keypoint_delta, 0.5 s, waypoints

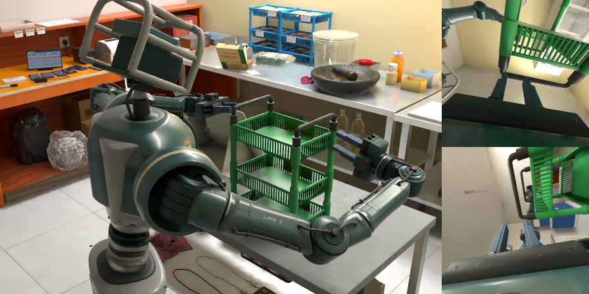R 304 516 1215, -66 -20 72, -12 98 15, 32. L 31 520 1510, 67 -20 -72, 73 0 68, 32. Base. Camera 1726, -1 40 92, 100 1 0

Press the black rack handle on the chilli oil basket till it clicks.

R500500500 L561456513501499501501499501 B500500500
